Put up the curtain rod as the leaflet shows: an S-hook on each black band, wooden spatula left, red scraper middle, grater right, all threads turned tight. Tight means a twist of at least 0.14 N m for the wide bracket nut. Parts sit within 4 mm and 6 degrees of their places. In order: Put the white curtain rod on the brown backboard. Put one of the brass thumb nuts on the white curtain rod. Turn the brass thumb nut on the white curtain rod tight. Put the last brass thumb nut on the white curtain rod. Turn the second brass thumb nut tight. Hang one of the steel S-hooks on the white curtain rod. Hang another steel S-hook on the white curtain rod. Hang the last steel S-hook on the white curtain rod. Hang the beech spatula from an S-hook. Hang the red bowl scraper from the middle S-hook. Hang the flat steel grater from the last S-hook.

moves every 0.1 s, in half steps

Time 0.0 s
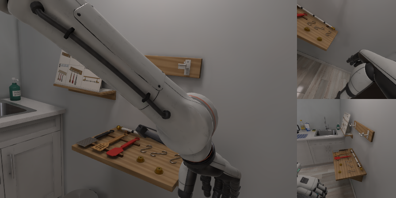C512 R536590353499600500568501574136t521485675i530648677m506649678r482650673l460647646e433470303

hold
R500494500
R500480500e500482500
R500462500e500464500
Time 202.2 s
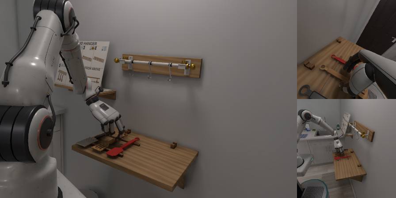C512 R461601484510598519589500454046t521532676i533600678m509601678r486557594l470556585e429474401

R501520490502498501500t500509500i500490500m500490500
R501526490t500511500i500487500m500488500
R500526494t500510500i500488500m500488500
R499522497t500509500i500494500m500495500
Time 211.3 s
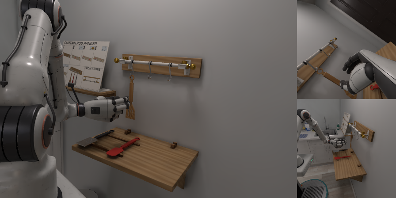C512 R469554489551494586586499449036t521538677i534595678m508595678r486557594l470556584e421474400

hold
R503498499
R501504490498500499500t500496500i500504500m500504500
R497514478495500502500t500495500i500505500m500506500
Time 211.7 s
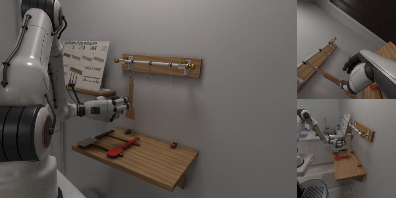C512 R470555489551494586586499449038t521537677i534596678m509596678r486557594l470556584e421474400

R497520472489500507500
R503522473478500514500i500502500
R508524477471500517500
R509526480468500519500
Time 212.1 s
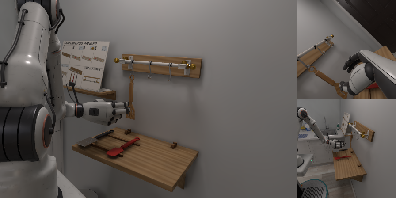C512 R470561483551511585586499449046t521533677i534600678m509601678r486557594l470556584e421469394

R510526482468500521500
R510526484468500521500
R510526484468500519500
R512526485468500519500
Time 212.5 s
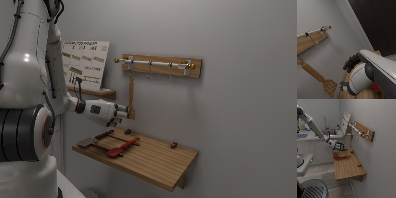C512 R472568480548538579586499449046t521533677i534600678m509601678r486557594l470556584e425464386

R513526487468500521500
R512526489468500519500
R512528489468498519500
R513528492468498519500
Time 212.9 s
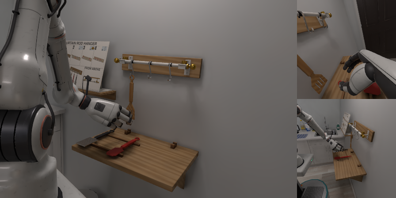C512 R474576477541562567586499449046t521533677i534600678m509601678r486557594l470556584e428462381

R513530492468500519500
R513530494468500519500
R513530494468500521500
R515530494468500519500
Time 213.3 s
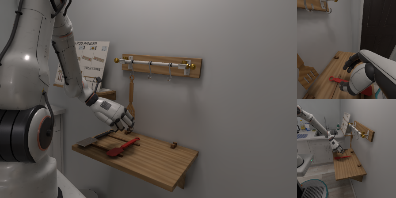C512 R476584475530581550586499449046t521533677i534600678m509601678r486557594l470556584e431462383

R514532496470500519500
R514532496470500519500
R513534498468498519500
R513536500468498519500
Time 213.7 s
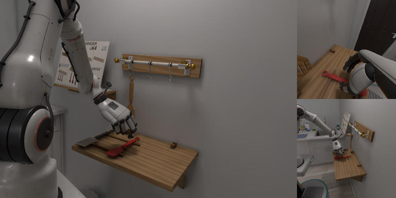C512 R478593474518594529586500449046t521533677i534600678m509601678r486557594l470556584e434465389

R512536502475500517500
R508534503483500511500
R504524499490498505500
R503510497
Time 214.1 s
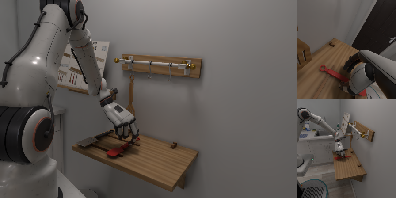C512 R479600473509599515586500450046t521533677i534600678m509601678r486557594l470556584e437471397

hold
hold
hold
hold
R498508493t500505500i500496500m500496500
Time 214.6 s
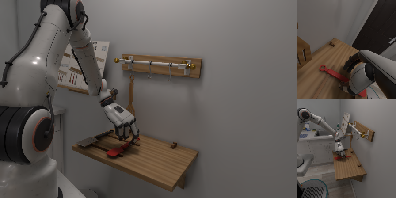C512 R479600473509599514587500450046t521533677i534600678m509601678r486557594l470556584e437471397

R498518489t500511500i500491500m500491500
R497526490t500514500i500487500m500487500
R498528495t500511500i500487500m500487500
R499524496t501508498i499495499m500495498r500500499
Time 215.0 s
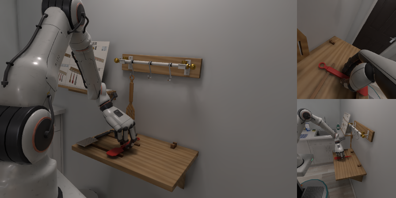C512 R479606472509599515587500450019t521546677i534587679m509588679r486557594l470556584e437472399

R501514496t501512496i499494498m500494497r500500496l500500497
R501508498t501515496i499493498l501500496
Rt501514496i499493498m500494498r500500496
Rt501515496i499493498r500500496l500501497
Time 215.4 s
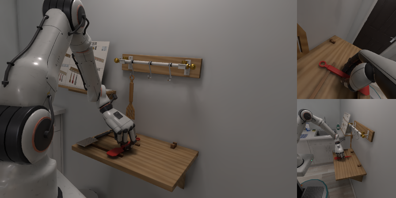C512 R479607472509598515587499450017t521548676i534586678m509586677r486557590l470556581e437473400

Rt501516495i499492497m500493498r500501496l500501497
Rt501517495
Rt501518495i499491498r499502498l500501498
hold
Rt502520494i498490497m499492497r499501498
R501500496m499491497r500501498l501500499
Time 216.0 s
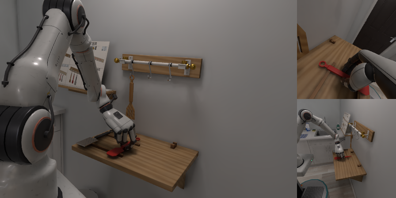C512 R479607472509598515586499450016t521548677i534586678m509586677r486559585l469558577e437473400

R500484494502498501500t502522493i498489496r500501498l501500498
R499462491504498499500r500501497
R497426484511500493500t502523492m500490496l500501498
R497404478517502489500r500501497l500501498
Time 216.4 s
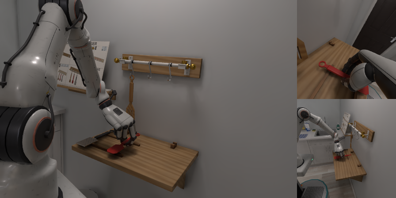C512 R479599471511598519587500450016t521548676i534586678m509586678r486560582l469558574e436468393

R498394476520500486500
R502396475520500486500t502522493r500501498
R505394474522500486500
R505396474522502486500
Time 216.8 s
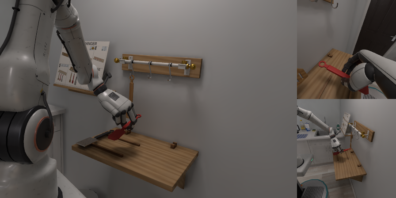C512 R479576467520592534587499451016t521548676i534586678m509586678r486561580l469559573e434458373

R506398477520502486500
R509396480520502486500t502521493l500501499
R512398483520500486500
R514398484522500486500m499491496
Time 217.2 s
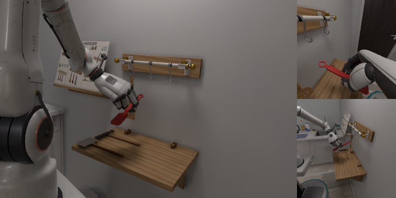C512 R481554464529583548587498450016t521548676i534586678m509586678r486561579l469560572e434454355

R520400492522502486500
R523406501519502488500
R525430515514502490500
R523458520508500494500
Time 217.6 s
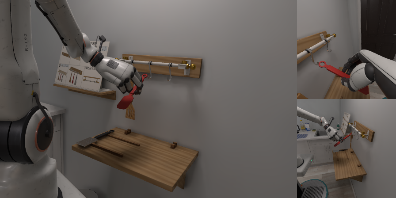C512 R486534465536572559586498449016t521548676i534586678m509586678r486561579l469560572e434453344

R514484513503500497500
hold
R501498498
hold
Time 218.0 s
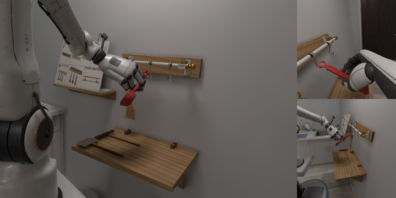C512 R488532467537571560586497449016t521548676i534586678m509586678r486561579l469560572e434453345

hold
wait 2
R500500500
hold
R501498498
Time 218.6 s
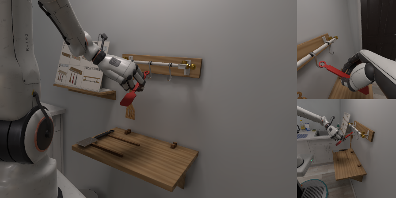C512 R488532467537571560586497449016t521548676i534586678m509586678r486561579l469560572e434453346

hold
hold
R504502506500502500500t503522493m499490496
R510506514
R512510515501502503500
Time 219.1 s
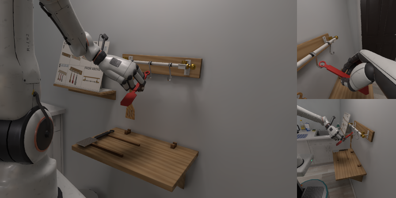C512 R489533469538571559586497449016t521548676i534586678m508586678r486561579l469560572e434453348

R509512511502502501500
R506512506505502498500
R505516504508500496500
R507520504513500494500
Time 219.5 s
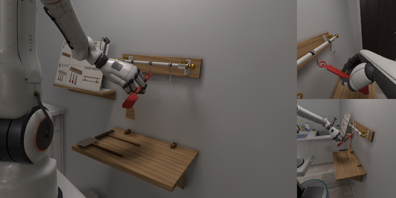C512 R490536472539569561585498448016t521548676i534586678m508586678r486561579l469560572e434454352

R508528507518500489500
R509536511524500485500
R510540514529500483500
R511542517532498481500
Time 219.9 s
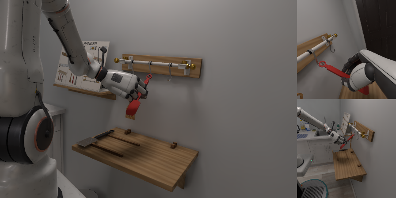C512 R492542474544556570585499447016t521548676i534586678m508586678r486561579l469560572e434454358

R512540519534498480500
R516534520534500480500
R517530525534500480500
R519530525534500480500
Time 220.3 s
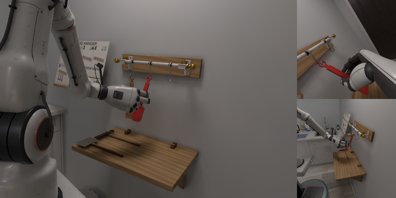C512 R496549481551527582585499448016t521548676i534586678m508586678r486561579l469560572e434459376

R520530528534500480500
R522526529532500479500
R519522530532500481500
R518518527531500483500
